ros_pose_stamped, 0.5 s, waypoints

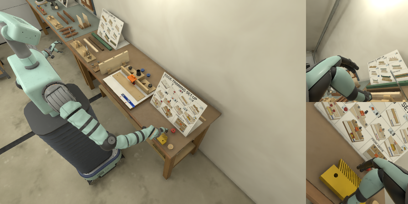R 434 -506 31, 0 0 -100, 100 -3 0, 81, tips 13 -10 103, 18 88 105, 4 90 105. L 252 618 253, 78 14 -61, -46 -54 -71, 60, tips 12 -3 104, 18 -76 105, 4 -76 105. Base. Camera 20 -912 1182, 39 46 -80, 76 -65 0
right_pose: {position: {x: 0.4336, y: -0.5063, z: 0.0306}, orientation: {x: -0.716, y: -0.698, z: -0.001, w: 0.000}}
right_gripper: {position: 0.0806}
right_thumb: {thumb_x: 0.0130, thumb_y: -0.0104, thumb_z: 0.1029}
right_index: {index_x: 0.0177, index_y: 0.0877, index_z: 0.1047}
right_middle: {middle_x: 0.0037, middle_y: 0.0898, middle_z: 0.1054}
left_pose: {position: {x: 0.2522, y: 0.6177, z: 0.2526}, orientation: {x: -0.802, y: 0.402, z: -0.354, w: 0.265}}
left_gripper: {position: 0.0603}
left_thumb: {thumb_x: 0.0124, thumb_y: -0.0030, thumb_z: 0.1041}
left_index: {index_x: 0.0180, index_y: -0.0757, index_z: 0.1053}
left_middle: {middle_x: 0.0035, middle_y: -0.0760, middle_z: 0.1054}
base: {forward: 0.0000, left: 0.0000, turn_left: 0.000}

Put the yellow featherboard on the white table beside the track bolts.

right_pose: {position: {x: 0.4334, y: -0.5064, z: 0.0156}, orientation: {x: -0.716, y: -0.698, z: 0.000, w: 0.000}}
right_thumb: {thumb_x: 0.0132, thumb_y: -0.0108, thumb_z: 0.1035}
right_index: {index_x: 0.0178, index_y: 0.0889, index_z: 0.1039}
right_middle: {middle_x: 0.0036, middle_y: 0.0893, middle_z: 0.1054}
left_pose: {position: {x: 0.2525, y: 0.6177, z: 0.2526}, orientation: {x: -0.802, y: 0.402, z: -0.353, w: 0.265}}
left_gripper: {position: 0.0606}
left_thumb: {thumb_x: 0.0125, thumb_y: -0.0025, thumb_z: 0.1039}
left_index: {index_x: 0.0180, index_y: -0.0760, index_z: 0.1055}
left_middle: {middle_x: 0.0035, middle_y: -0.0767, middle_z: 0.1054}
base: {forward: 0.0000, left: -0.0002, turn_left: 0.000}
